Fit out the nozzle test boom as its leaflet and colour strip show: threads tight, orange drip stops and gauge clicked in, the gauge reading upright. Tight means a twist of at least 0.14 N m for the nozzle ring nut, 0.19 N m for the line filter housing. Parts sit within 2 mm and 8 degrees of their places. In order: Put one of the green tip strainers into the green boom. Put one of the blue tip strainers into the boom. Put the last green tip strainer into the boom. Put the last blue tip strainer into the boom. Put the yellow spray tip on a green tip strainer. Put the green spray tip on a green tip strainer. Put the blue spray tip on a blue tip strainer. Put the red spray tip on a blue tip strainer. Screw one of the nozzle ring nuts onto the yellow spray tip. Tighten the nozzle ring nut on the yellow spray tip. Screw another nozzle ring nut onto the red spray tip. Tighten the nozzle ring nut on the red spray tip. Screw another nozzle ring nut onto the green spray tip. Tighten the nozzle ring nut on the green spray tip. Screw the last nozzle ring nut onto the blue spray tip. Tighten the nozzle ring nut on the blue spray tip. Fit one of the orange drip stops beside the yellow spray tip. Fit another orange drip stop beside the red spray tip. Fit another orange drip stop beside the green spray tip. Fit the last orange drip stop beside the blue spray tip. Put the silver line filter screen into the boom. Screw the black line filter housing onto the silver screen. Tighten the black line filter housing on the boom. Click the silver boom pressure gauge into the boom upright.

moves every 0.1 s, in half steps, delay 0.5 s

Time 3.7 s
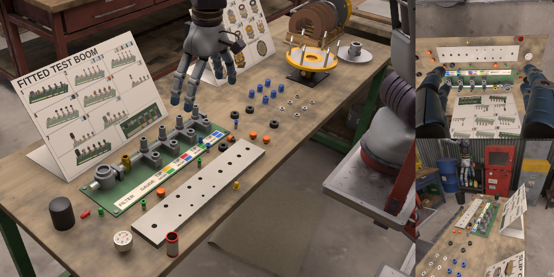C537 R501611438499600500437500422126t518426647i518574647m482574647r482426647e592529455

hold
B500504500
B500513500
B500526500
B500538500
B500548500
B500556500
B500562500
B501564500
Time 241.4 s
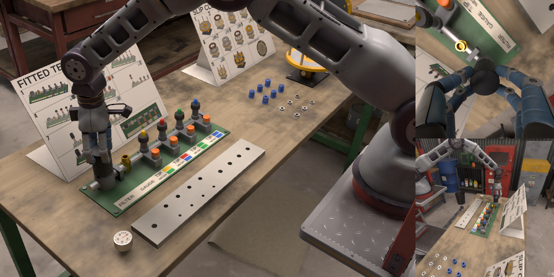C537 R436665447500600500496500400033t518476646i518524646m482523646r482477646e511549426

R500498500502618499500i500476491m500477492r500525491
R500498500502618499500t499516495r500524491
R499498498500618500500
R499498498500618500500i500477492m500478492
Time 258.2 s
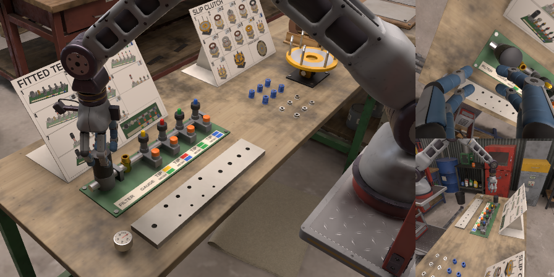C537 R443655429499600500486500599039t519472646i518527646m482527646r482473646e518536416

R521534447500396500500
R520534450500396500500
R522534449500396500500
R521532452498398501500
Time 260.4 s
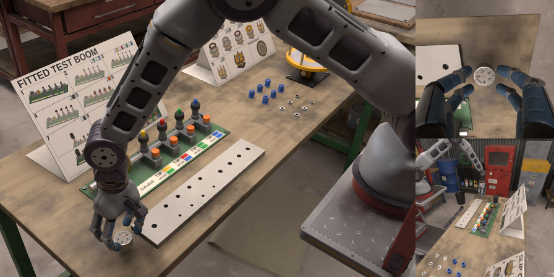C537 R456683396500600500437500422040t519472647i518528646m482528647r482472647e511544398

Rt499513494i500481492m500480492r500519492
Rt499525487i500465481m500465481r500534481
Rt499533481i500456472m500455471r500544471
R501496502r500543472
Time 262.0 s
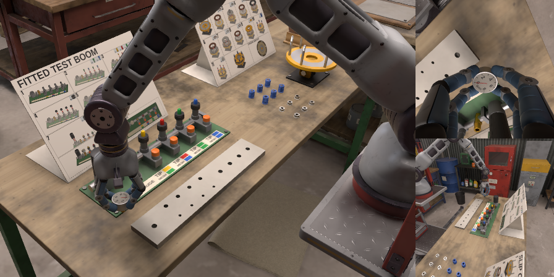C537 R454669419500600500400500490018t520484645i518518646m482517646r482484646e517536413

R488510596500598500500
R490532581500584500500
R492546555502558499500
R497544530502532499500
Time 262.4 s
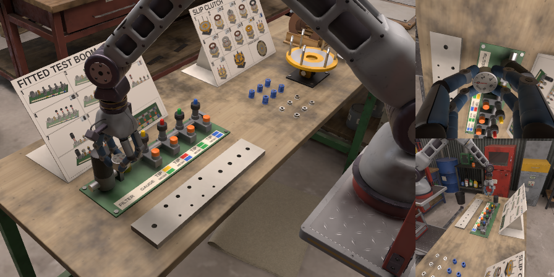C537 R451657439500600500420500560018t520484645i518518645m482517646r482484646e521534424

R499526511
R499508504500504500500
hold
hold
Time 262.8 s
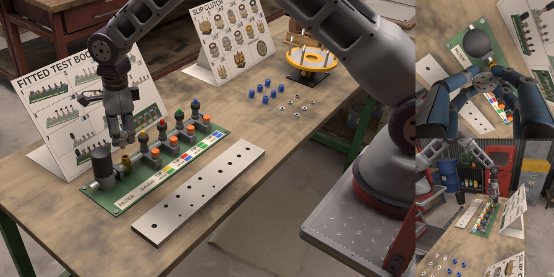C537 R448661459500600499475500597018t520484645i518518645m482517646r482484646e518542434

hold
hold
R499500498
hold
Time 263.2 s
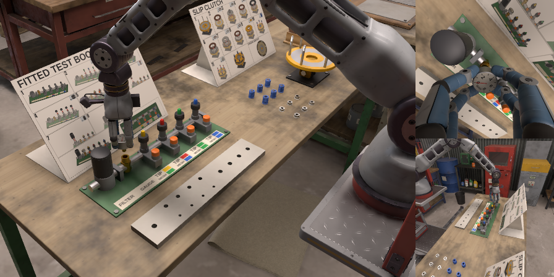C537 R448665461500600500484500599018t520484645i518518645m482517646r482484646e517544435

hold
hold
R501514502501492502500
R503526503501484502500
R503526501500488500500
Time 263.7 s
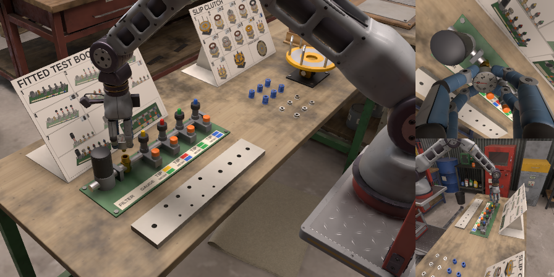C537 R448666461500600500484500599018t520484645i518518645m482517646r482484646e517544435

R500516500
R500512500
R500512500
R500514500t498530483i501457473m501457472r501541473
R499514498i501457473m501457472r501541473
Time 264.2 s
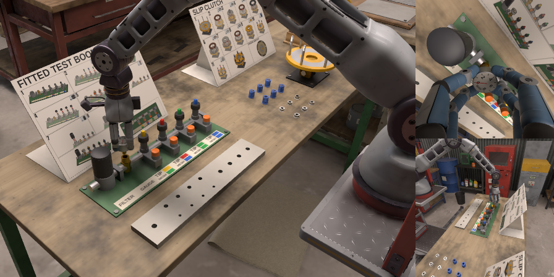C537 R448669462500600500477500597018t520484645i518518645m482517646r482484646e516546435

R499514498i501457473m501457472r501541473
R500514500i501457473m501457472r501542473
R500518500i501458473m501458472r501542473
R500522500i501458473m501458472r501542473
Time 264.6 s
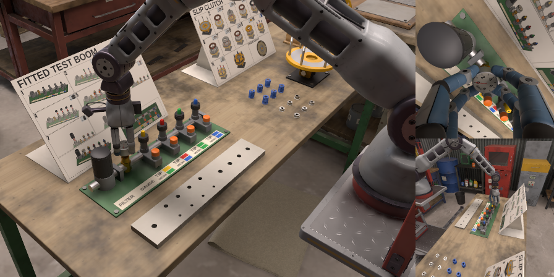C537 R448672461500600500477500597018t520484645i518518646m482517646r482484646e515548436

R500524500
hold
R500518500
R500510500
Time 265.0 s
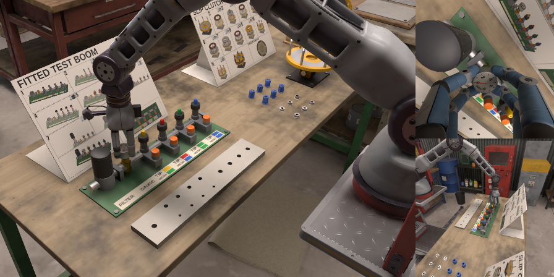C537 R448674461499600500477500597018t520484645i518518645m482517646r482483645e514549436

R500504500
R500500500
R500498500
R500496500
hold
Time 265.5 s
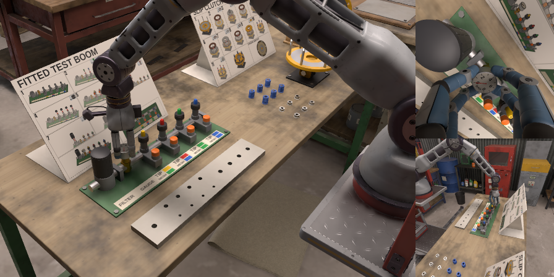C537 R448674461500600500477500597018t520484646i518518645m482517645r482483646e514549436

hold
Rt499517493i500476490m500476489r500524489
Rt500501500i500499500m500499500r500501500
Rt500499500i500501500m500501500r500499500
hold
Rt500500499i500500499m500500499r500500499
Rt500500499
Rt499496500i500504500m500504500r500496500
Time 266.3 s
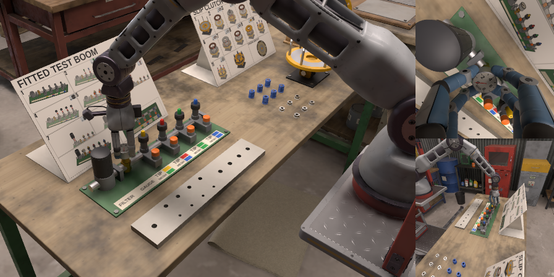C537 R448674461500600500477500597020t520483646i518519646m482518646r482483646e515549436

Rt499491500i500508500m500509500r500491500
Rt498490500i500510500m500510500r500490500
Rt499494501i500506501m500506501r500494501
Rt499499501i500501501m500502501r500498501
Rm500499501
R500490500t500501500i500498500m500499500r500501500
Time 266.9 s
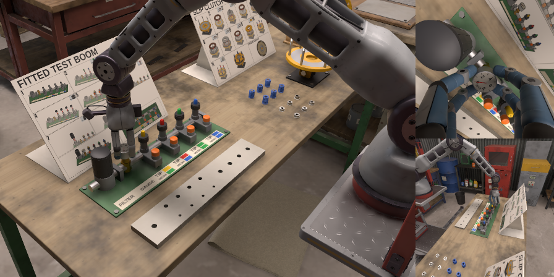C537 R448673461499600500477500597031t519477646i518524646m482523646r482477646e515548436

R499474498
R503454497
R510436493
R513420489
R515414487
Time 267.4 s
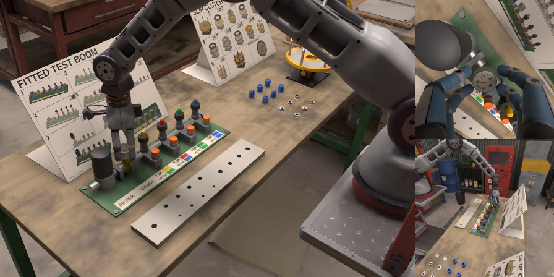C537 R448673461500600500477500597041t518472647i518529647m482528647r482471647e515548436

R515416487
R515420487
R513432489
R510448493
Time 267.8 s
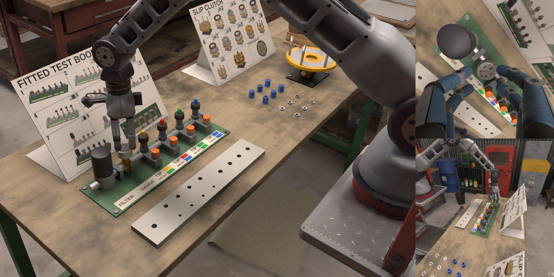C537 R450659460499600500477500597040t518472647i518528647m482528647r482472647e520539433

R505468496
R501486497
hold
R500500500
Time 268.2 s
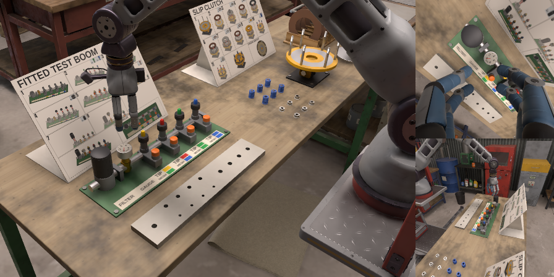C537 R453642457499600500477500597040t518472647i518528647m482528647r482472647e528528430

hold
hold
hold
hold
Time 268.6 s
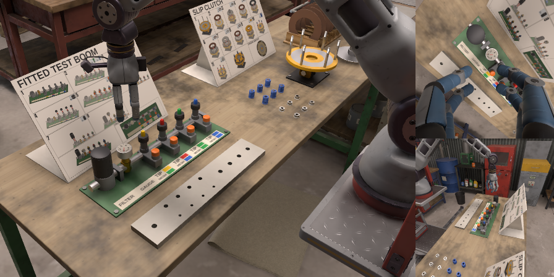C537 R454638457499600500477500597040t518472647i518528647m482528647r482472647e530526429

hold
hold
hold
hold
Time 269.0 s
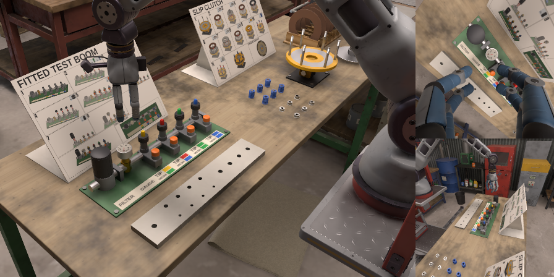C537 R454638457500600500477500597040t518472647i518528647m482528647r482472647e530526429

hold
hold
hold
hold
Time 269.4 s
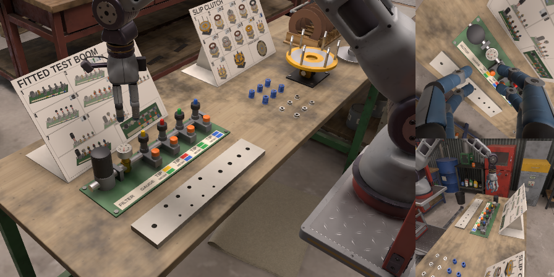C537 R454638457500600500477500597040t518472647i518528647m482528647r482472647e530526429

done
